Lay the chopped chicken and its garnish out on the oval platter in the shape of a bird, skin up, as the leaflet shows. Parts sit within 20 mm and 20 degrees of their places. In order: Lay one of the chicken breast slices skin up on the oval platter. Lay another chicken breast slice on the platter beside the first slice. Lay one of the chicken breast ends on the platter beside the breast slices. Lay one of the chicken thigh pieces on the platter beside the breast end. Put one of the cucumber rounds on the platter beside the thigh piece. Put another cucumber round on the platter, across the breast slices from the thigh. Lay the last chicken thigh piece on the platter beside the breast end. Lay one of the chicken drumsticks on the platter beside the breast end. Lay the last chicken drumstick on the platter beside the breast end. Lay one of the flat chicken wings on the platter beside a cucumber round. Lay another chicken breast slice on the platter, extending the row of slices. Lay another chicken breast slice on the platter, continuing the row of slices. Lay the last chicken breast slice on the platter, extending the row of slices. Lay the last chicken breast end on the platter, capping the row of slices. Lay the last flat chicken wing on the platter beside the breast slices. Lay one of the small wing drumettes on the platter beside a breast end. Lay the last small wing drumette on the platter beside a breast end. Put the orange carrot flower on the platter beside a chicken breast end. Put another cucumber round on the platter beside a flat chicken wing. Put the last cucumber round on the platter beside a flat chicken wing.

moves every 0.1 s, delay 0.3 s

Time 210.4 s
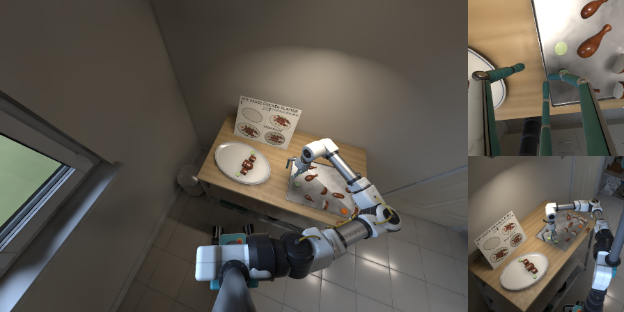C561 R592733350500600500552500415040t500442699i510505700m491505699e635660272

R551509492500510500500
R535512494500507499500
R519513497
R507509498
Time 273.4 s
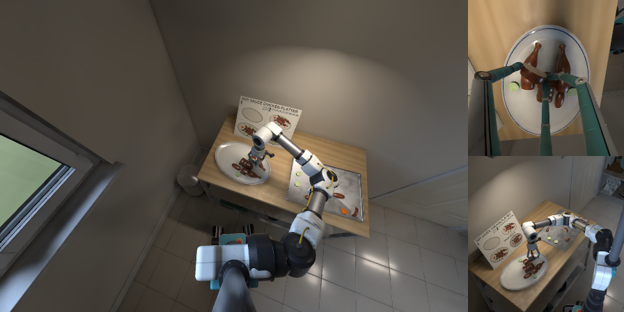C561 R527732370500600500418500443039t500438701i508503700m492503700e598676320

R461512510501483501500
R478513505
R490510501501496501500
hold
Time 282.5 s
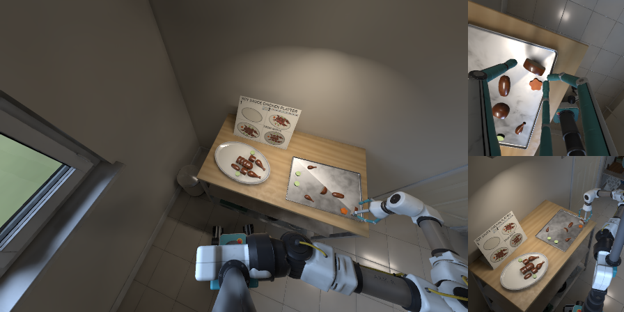C561 R671738290500600500448500415049t500424700i508505700m492504700e633629217

R499520500
R499516500500500499500
hold
hold
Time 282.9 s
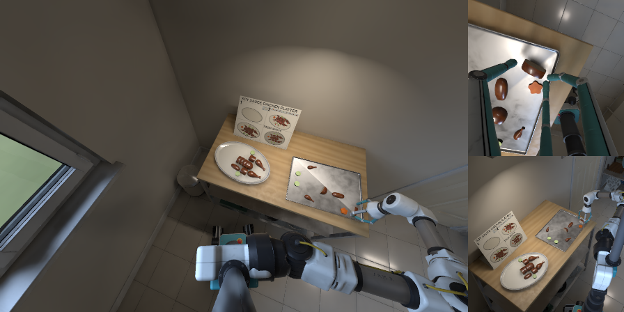C561 R671744291500600500448500415049t500424700i508505700m492504700e634631219

R498500500
hold
hold
hold
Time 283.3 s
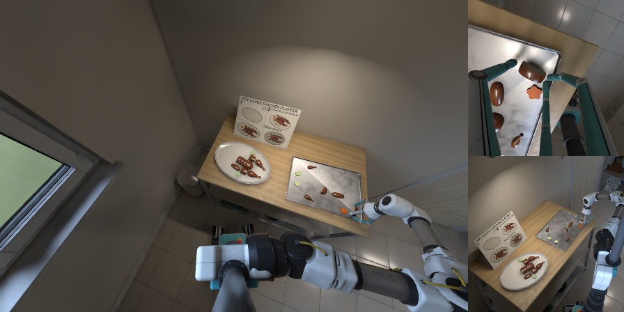C561 R671749291500600500448500415049t500424700i508505700m492504700e634632221

Rt500509501
hold
Rt500509501
Rt500509501
Rt500508500
Rt500507500
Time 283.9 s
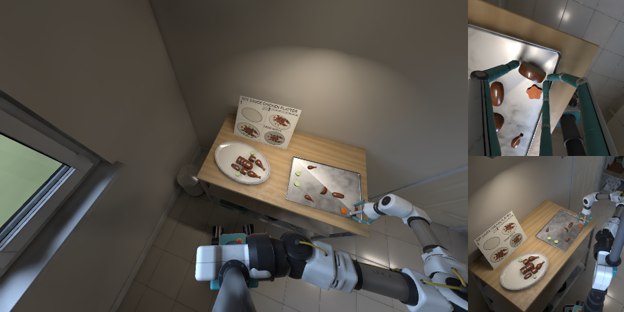C561 R671749291500600500448500415045t500431701i508505700m492504700e634632221

Rt500507500i500499500
Rt500509500m500498499
Ri499497499m500496499
Ri499496499m500495499
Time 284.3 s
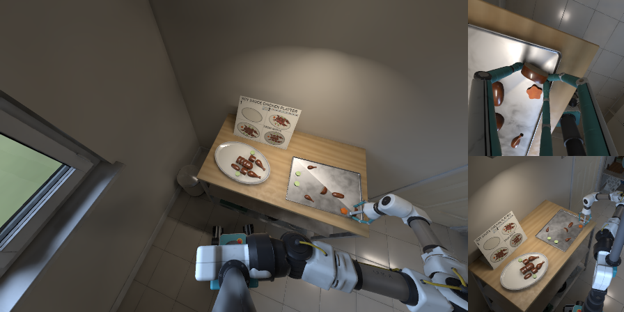C561 R671749291500600500448500415040t500438701i508505700m492505700e634632221

Ri499495499m501494499
Ri499494499m502493499
hold
hold
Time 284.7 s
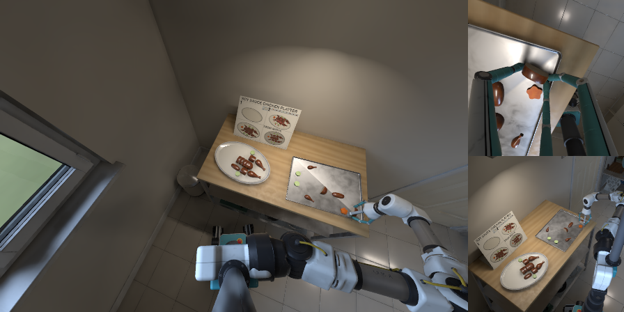C561 R671749291500600500448500415039t500441701i507505700m492505700e634632221

R499493500
R499486500
R499477499
R499473499e498498494
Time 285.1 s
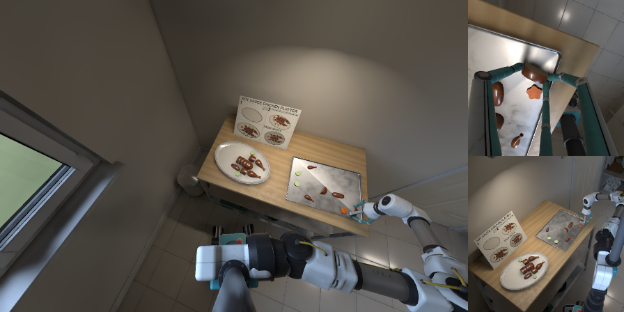C561 R671749291500600500448500415038t500440701i508504700m493504700e634632221

R499478499
R498487500
hold
hold
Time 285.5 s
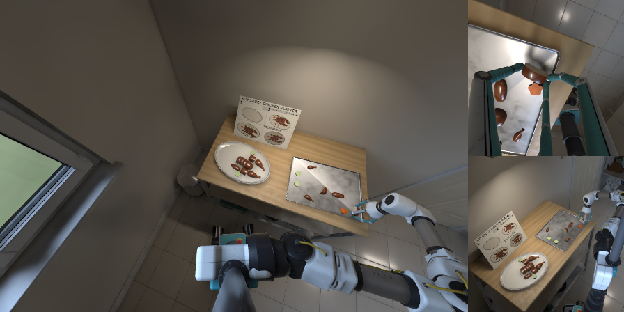C561 R671743291500600500448500415038t500440701i508504700m493504700e633630219

hold
R495488501
R489479505
R474475513
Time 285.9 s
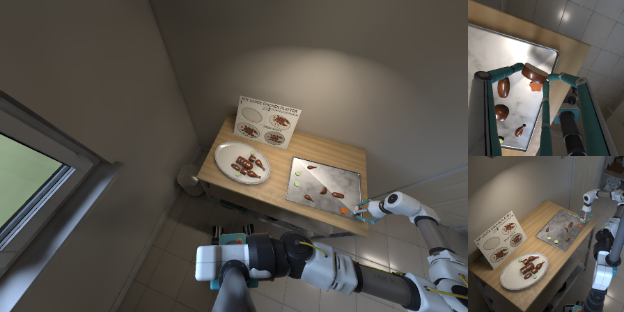C561 R671740291500600500448500415038t500440701i508504700m493504700e633630218

R458477521
R446485528500501500500e502498508
R440491531e505504514
R437496532
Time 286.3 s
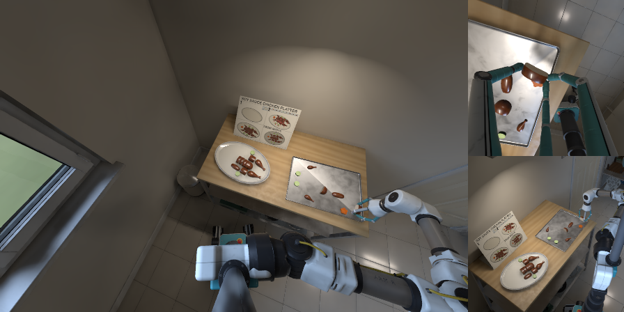C561 R668736293501600500448500415038t500440701i508504700m493504700e632628217

R437498532
R436499532500501501500
R436499533
R436499533
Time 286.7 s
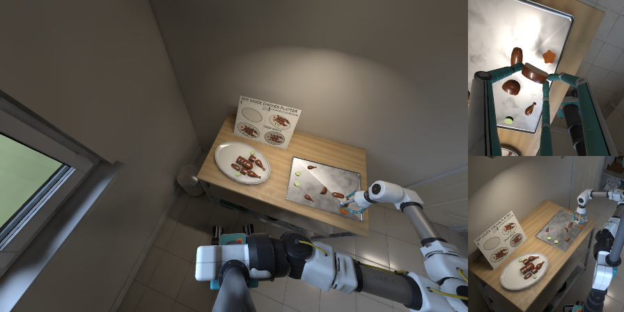C561 R650732302501600500447500415038t500440701i508504700m493504700e633627220

R437499532e510524535
R436499532
R437498532
R437498532500501500500
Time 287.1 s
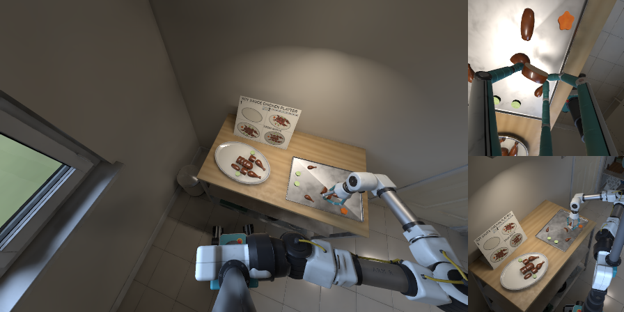C561 R629732313500600500446500416038t500440701i508504700m493504700e636631229

R437499532
R436499532
R436499532
R436498532
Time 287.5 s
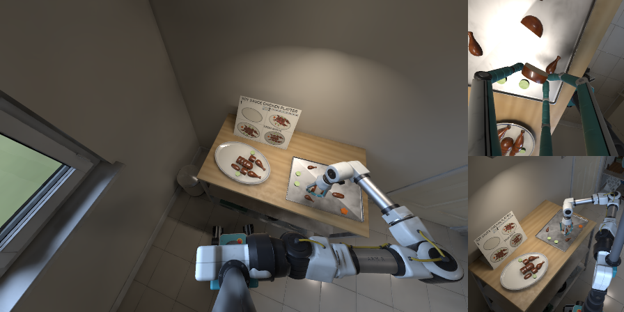C561 R608732324500600500446500416038t500440701i508504700m493504700e639640243

R437498532501501500500
R437498531e479533562
R437499531
R436499531
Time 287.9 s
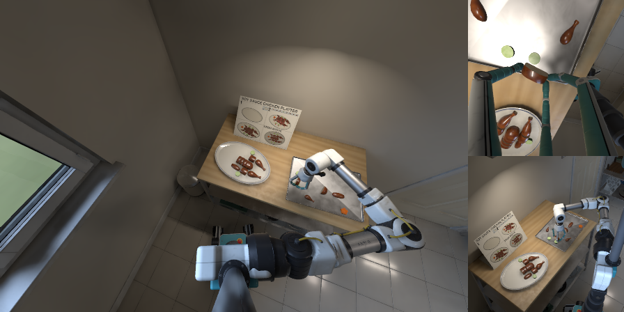C561 R587732335500600500446500416038t500440701i508504700m493504700e638654263

R436499531500501500500
R436498531
R437498531
R437498531
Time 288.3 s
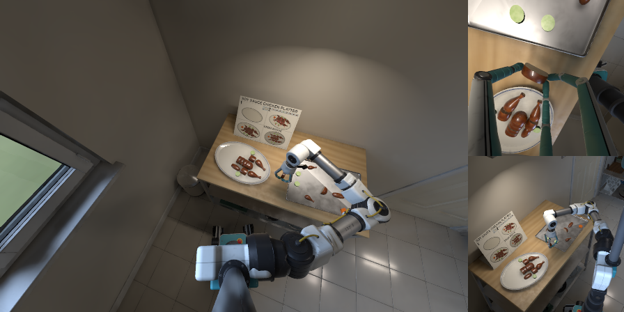C561 R566732346500600500445500417038t500440701i508504700m493504700e630666285

R437499531
R437499531
R437499532501501500500
R437498531
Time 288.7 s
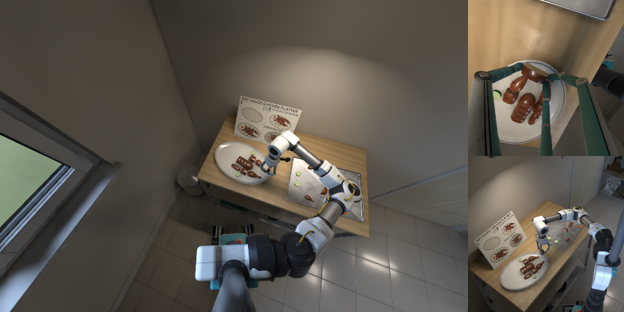C561 R546732356500600499444500417038t500440701i508504700m493504700e615673304

R436498531
R436499531
R438501531
R443504528501501500500
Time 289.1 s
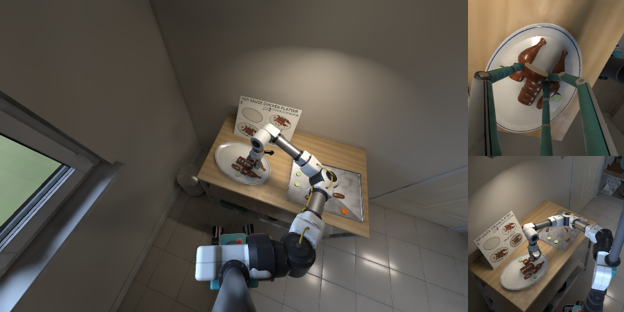C561 R525732367500600499443500418038t500440701i508504700m493504700e598676320

R451508524
R465512516
R479513509
R491510503
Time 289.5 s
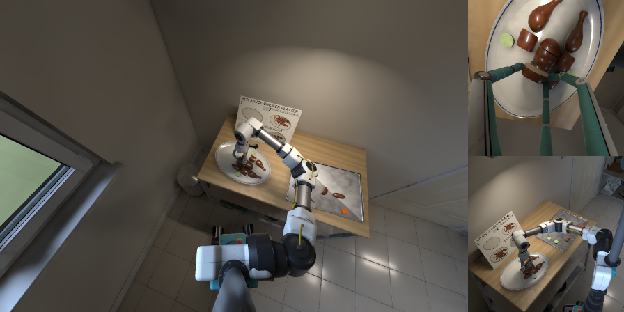C561 R505733377500600499443500418038t500440701i508504700m493504700e578676331

hold
R499501499
R499499499
hold
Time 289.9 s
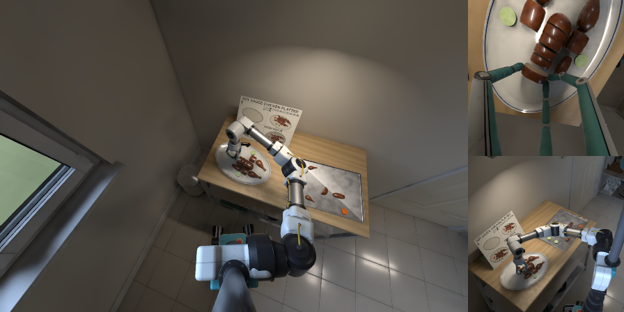C561 R497737382501600500443500418038t500440701i508504700m493504700e569677333

hold
hold
hold
R499499498
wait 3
R499506498
R499514498
R499521498
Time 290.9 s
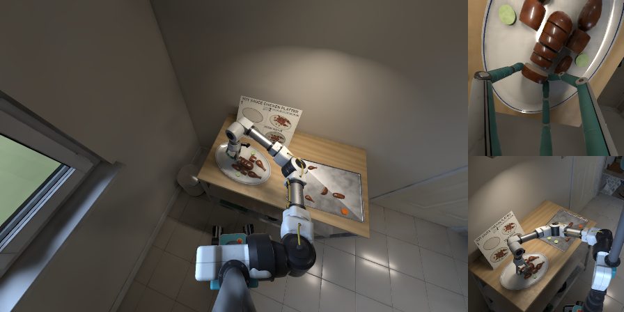C561 R496738382500600500443500418038t500440701i508504700m493504700e569677333

R499523499
R499520499
R499515498
R499508499
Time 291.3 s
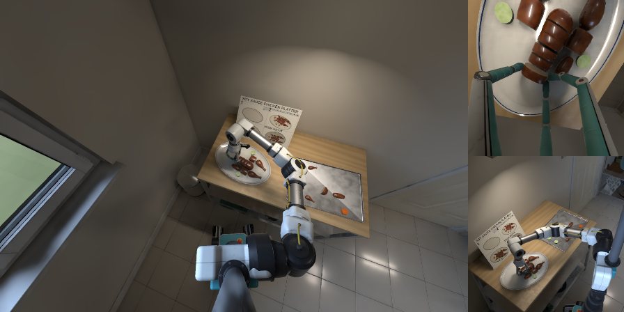C561 R496741382500600500443500418038t500440701i508504700m493504700e569679333

hold
hold
hold
hold
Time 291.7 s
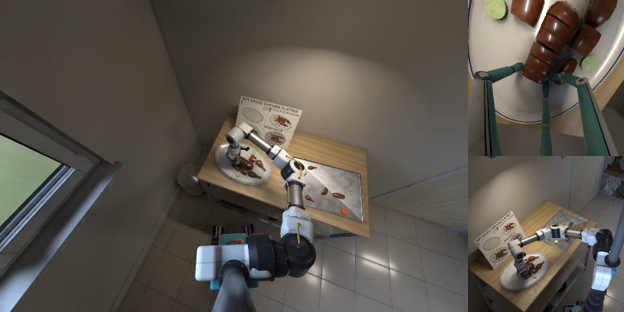C561 R496747382500600500443500418038t500440701i508504700m493504700e569682332

Rt500492500i499500500m500500499
Rt500491500
Rt500491499m499501499
Rt500492499m499501500
Rt500493500m500500501
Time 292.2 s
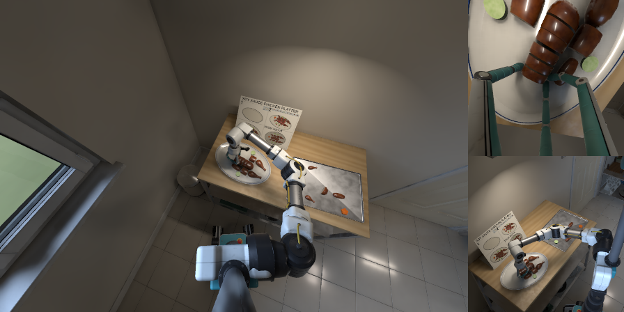C561 R496748382500600500443500418039t500438701i508504700m493504700e569682332

Rt500496500
Rt500498500i501500500
Rt500499499
hold
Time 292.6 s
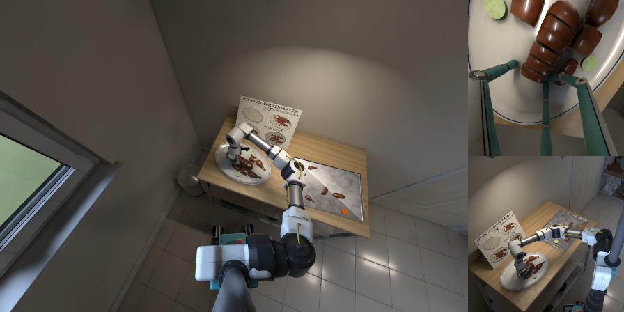C561 R496748382500600500443500418048t500426700i507504700m492505699e569682332

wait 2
R499488498
R500476496
R508463492500501500500
R519459487
R536466481
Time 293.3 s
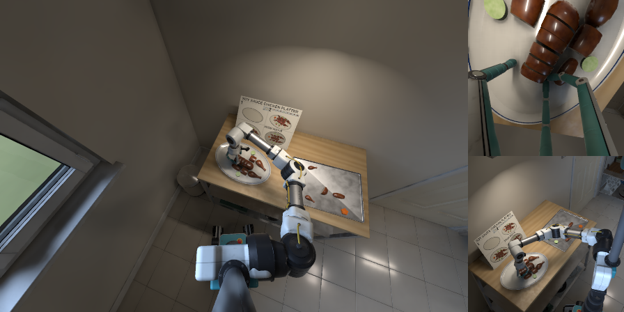C561 R496747382500600500443500418049t500424699i508504700m493504700e569682332

R549478476
R558489474
R561495472499501500500
R562497472
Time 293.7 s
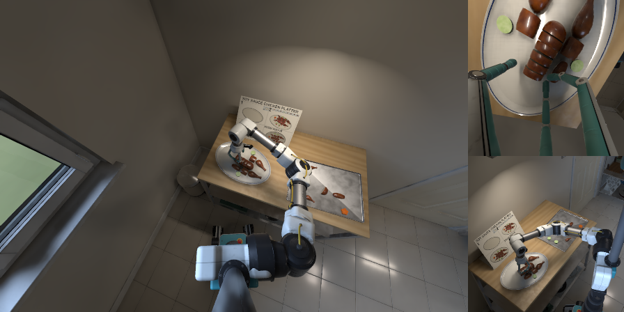C561 R502736378500600500442500419049t500424699i508504700m493504700e576677331

R561498472
R561498472
R561499472499501500500
R562499472
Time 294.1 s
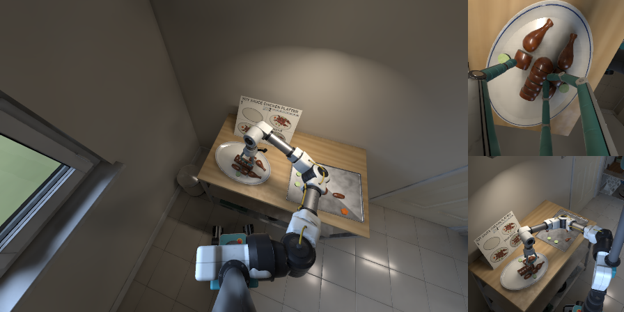C561 R519733371500600500441500419049t500424699i508504700m493504700e595676322

R562499472
R562499472500501499500
R561499472
R561498472
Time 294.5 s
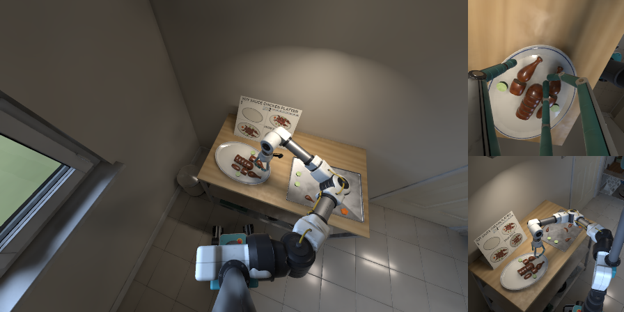C561 R542733361499600500441500420049t500424699i508504700m493504700e612674308

R562498472
R562498472500501500500
R562498473
R561499472
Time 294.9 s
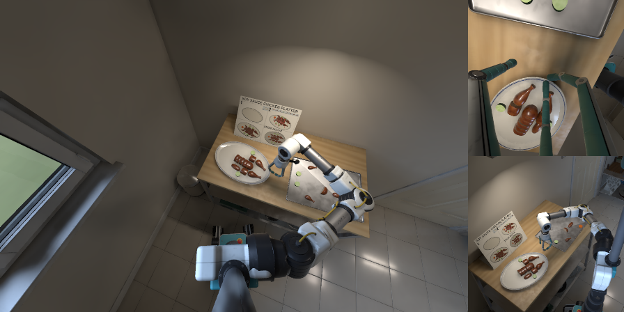C561 R563733352500600500440500420049t500424699i508504700m493504700e626669290

R561498473
R562498473500501499500
R562498473
R562498472
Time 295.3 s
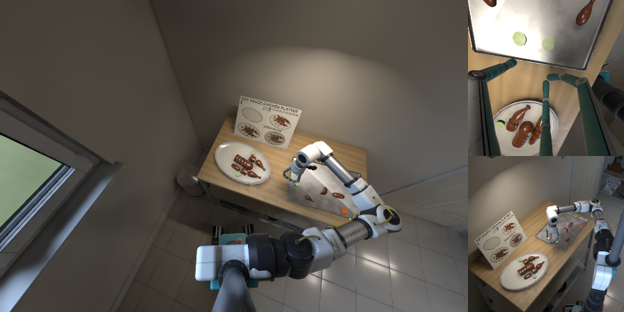C561 R584733344500600500439500421049t500424699i508504700m493504700e636660271

R562498472500501500500
R562499472e500472457
R561500473500501500500e498476464
R555505475500501500500
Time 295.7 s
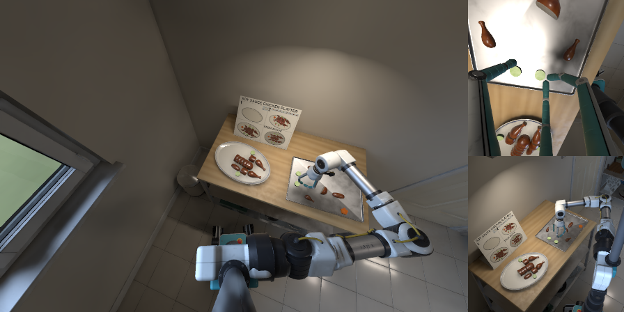C561 R605733335500600500439500421049t500424699i508504700m493504700e639648254

R547509478
R532513485
R518513491
R507510496
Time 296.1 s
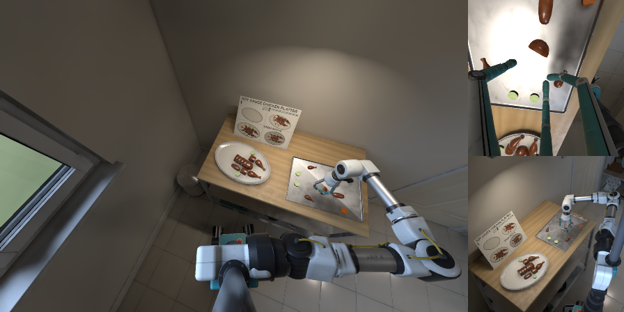C561 R623733328500600500438500422049t500424699i508504700m493504700e639639241

hold
hold
hold
hold
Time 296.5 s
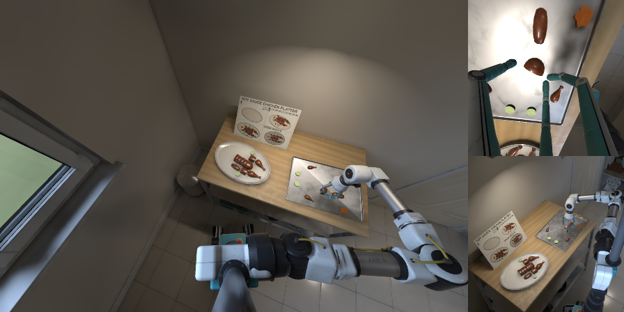C561 R634738323499600500438500422049t500424699i508504700m493504700e638637238

hold
hold
R498498500
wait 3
R499506499
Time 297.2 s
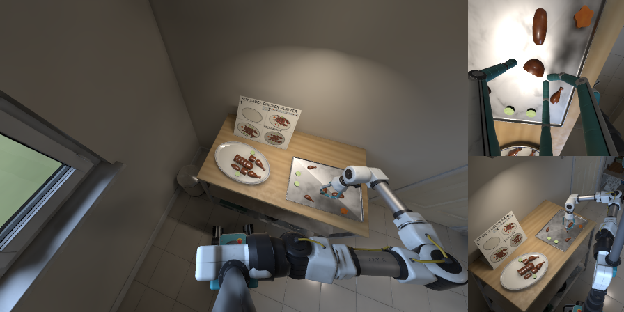C561 R634739323500600500438500422049t500424699i508504700m493504700e638637238

R498513500
R498520500
R498522499
R499520499
R499515498
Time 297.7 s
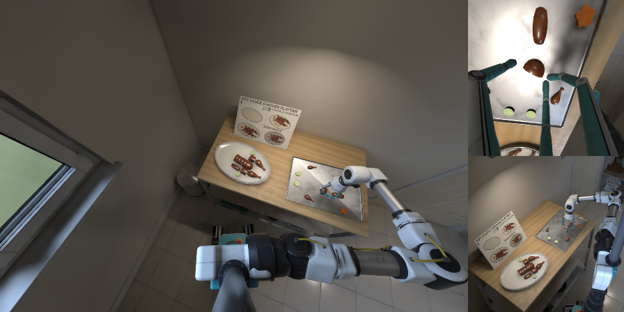C561 R634741323500600500438500422049t500424699i508504700m493504700e639637239

R499509499
hold
hold
hold
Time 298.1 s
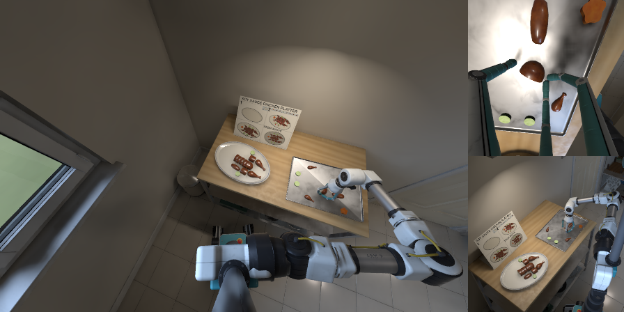C561 R634748323500600500438500422049t500424699i508504700m493504700e639639241

hold
Rt500509501
hold
Rt500509501
Rt500509501
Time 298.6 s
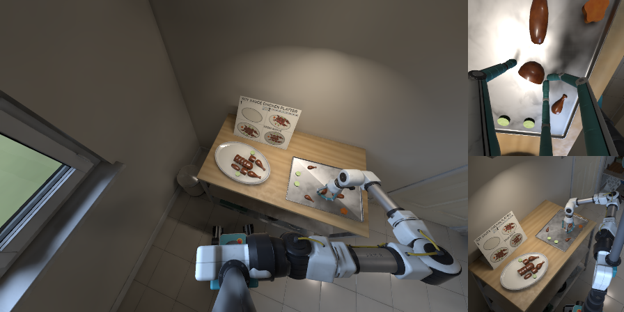C561 R634749323500600500438500422049t500424699i508504700m493504700e639639241

Rt500509501
Rt500507500
Rt500507500
Rt500507500
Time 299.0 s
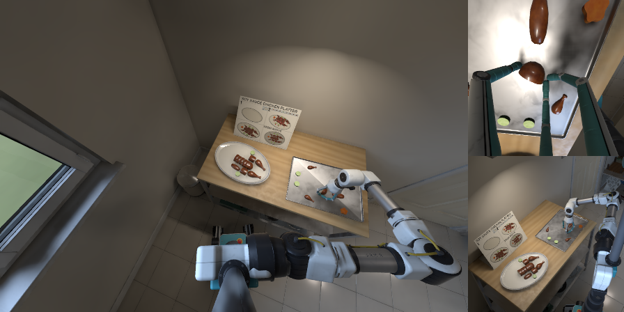C561 R634749323500600500438500422040t500437701i508504700m493504700e639639241

Rm500497499
Rm500495498
Rm501493498
Rm502492498
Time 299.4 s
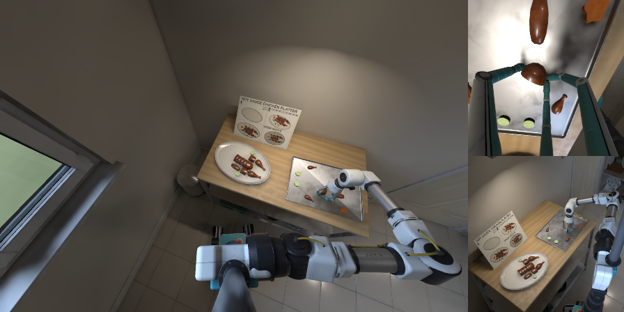C561 R634749323500600500438500422038t500442701i508504700m492507700e639639241

hold
hold
R499493499
R499486499
R499477499
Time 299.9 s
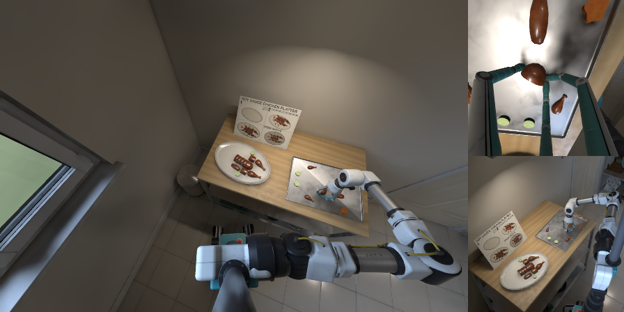C561 R634749323500600500438500422038t500442701i508504700m491505699e639639241

R498473499
R498478500
R498487499
hold
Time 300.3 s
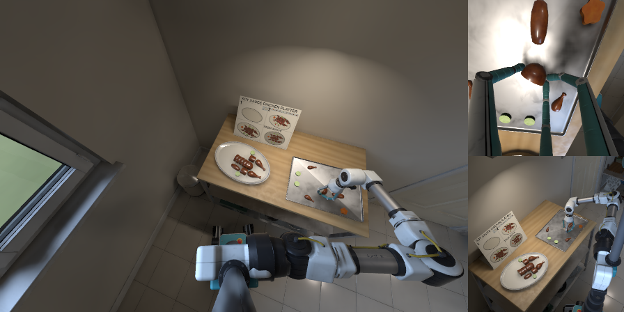C561 R634746323500600500438500422038t500442701i508504700m491505699e639638240

hold
R499498499
hold
hold
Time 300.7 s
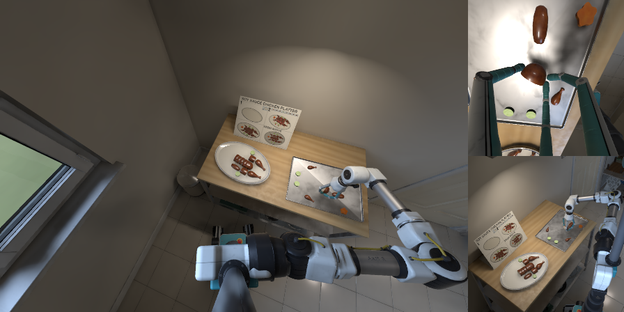C561 R634741323500600500438500422038t500442701i508504700m491505699e638637239

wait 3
R496489500500493500500
R491480503500485500500
R479475510500476499500
R466478518500470499500
R454485525500466500500
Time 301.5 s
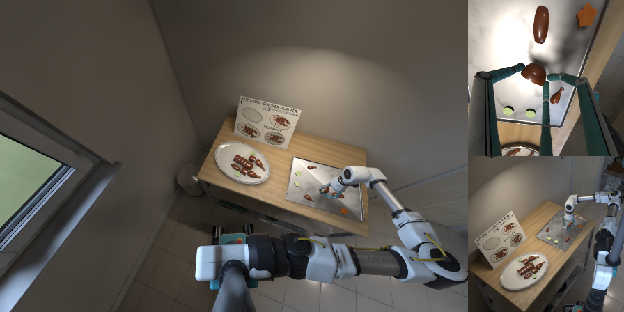C561 R633739323500600500441500420038t500442701i508504700m491505699e638637239

R448491528500465500500
R445495529500465500500
R444497529500465500500
R444498530500465500500
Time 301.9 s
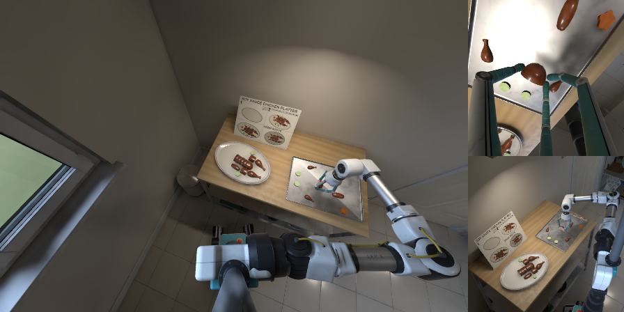C561 R622733330500600500471500404038t500442701i508504700m491505699e639640243

R444498529500465500500
R445498529500465500500
R445498529500464500500
R444499529500464500500e485526548
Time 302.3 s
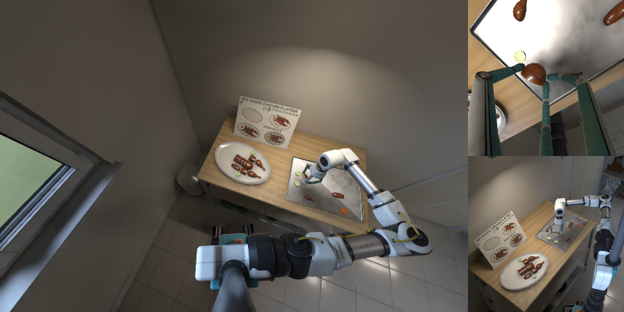C561 R606732338500600500507500400038t500442701i508504700m491505699e639650256

R444499530501465501500
R444498530501465500500
R444498529501465500500
R444498529500465500500
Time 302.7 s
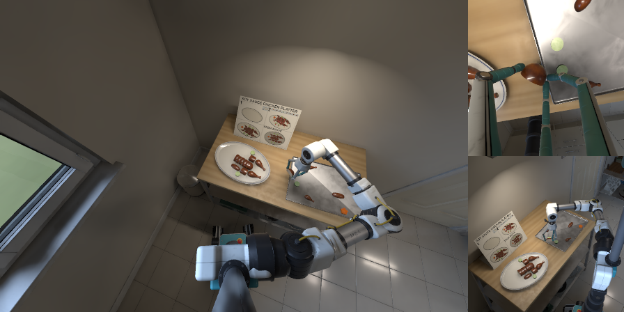C561 R586732349500600499551499414038t500442701i508504700m491505699e635661273

R445499529500465500500
R445499529500465500500
R444499529501465500500
R444498529501465500500
